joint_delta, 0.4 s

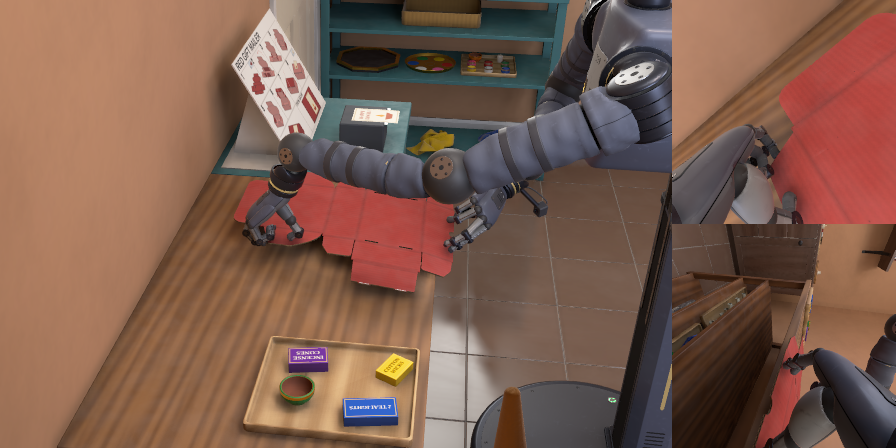R joints 8 45 -73 123 -36 -32 0, 350 -40 807, 82 5 -57, -2 100 6, 96, tips 12 -11 123, 23 104 125, 7 104 125, -10 40 66, -22 39 60. L joints 60 3 -49 38 34 -68 28, 694 95 828, -28 -1 -96, -96 -2 28, 28, tips 16 -17 107, 16 -76 108, 6 -44 74, -10 -40 66, -22 -39 60. Torso joints 729. Base. Camera 361 1552 1763, 13 -85 -51, -99 -15 0

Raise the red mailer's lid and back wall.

R503505501506506501501489t512504501i503498500m499500500r500500500l500500500 L467534498598491456534499t500500500i500500500m500500501l501500501
